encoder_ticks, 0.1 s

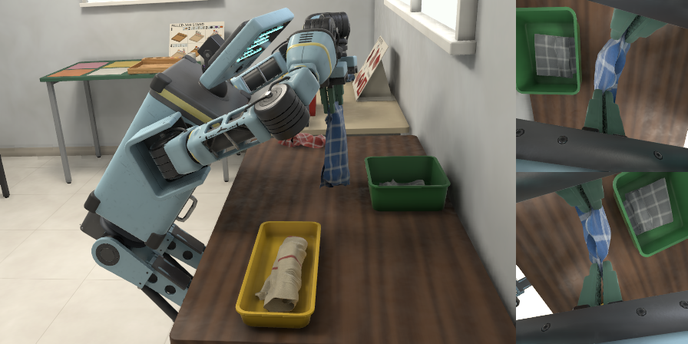R joints 148 24 -73 94 110 -106 0, 477 -70 271, 11 12 -99, 97 -23 8, 5. L joints 153 15 -82 80 115 -99 -32, 503 14 271, 5 -15 -99, -97 22 -9, 2. Torso joints 272. Base. Camera 474 -1522 645, -13 93 -35, 99 12 -6
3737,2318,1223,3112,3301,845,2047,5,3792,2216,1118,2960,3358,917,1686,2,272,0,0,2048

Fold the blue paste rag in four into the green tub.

3733,2321,1210,3074,3280,853,1919,5,3799,2207,1099,2944,3341,932,1753,3,272,0,0,2048
